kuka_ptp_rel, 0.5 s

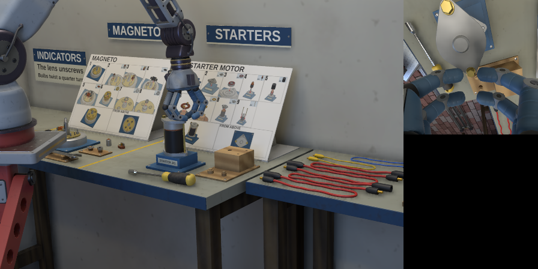R joints 40 42 104 -10 35 14, 596 -375 149, -7 -7 -99, 69 -72 0, 16, tips 18 -16 130, 18 16 131, -18 15 130, -18 -16 130. Torso joints 555. Base. Camera -1269 -725 573, 96 16 -24, 15 -99 -4

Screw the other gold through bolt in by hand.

PTP_REL {A1 0.20, A2 -0.64, A3 1.42, A4 3.29, A5 -6.35, A6 -60.54}
GRIP(16.2)
